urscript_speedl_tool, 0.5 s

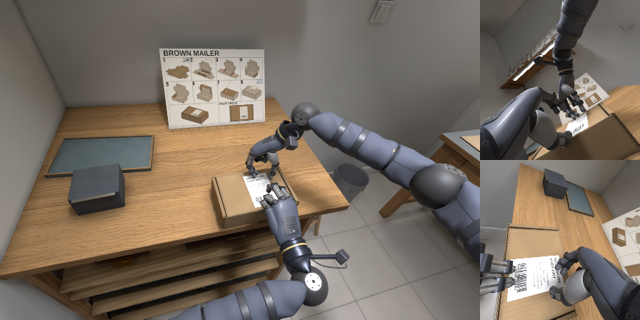R 127 523 477, 14 97 -19, -93 20 31, 31, tips 15 23 125, 24 71 125, 6 68 124, -10 40 66, -21 39 60. L 144 501 369, -24 53 81, 15 85 -51, 41, tips 15 -15 124, 24 -71 126, 6 -71 126, -10 -40 65, -22 -39 58. Base. Camera 1437, 8 70 71, 99 -11 0

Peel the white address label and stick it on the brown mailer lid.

speedl(in_tool([0.000, 0.000, 0.000, 0.00, 0.00, 0.00]), a=5) # right
rq_move(153) # right
set_thumb([0.000, 0.000, 0.000]) # right
set_index([0.000, -0.002, 0.000]) # right
set_middle([0.001, 0.006, 0.000]) # right
set_ring([0.000, 0.000, 0.000]) # right
set_little([0.000, 0.000, 0.000]) # right
speedl(in_tool([0.001, 0.002, -0.001, 0.00, 0.00, 0.00]), a=5) # left
rq_move(166) # left
set_thumb([0.001, -0.008, 0.001]) # left
set_index([0.000, 0.000, 0.000]) # left
set_middle([0.000, 0.000, 0.000]) # left
set_ring([0.000, 0.000, 0.000]) # left
set_little([0.000, 0.000, 0.000]) # left
set_base([0.000, 0.000, 0.000])
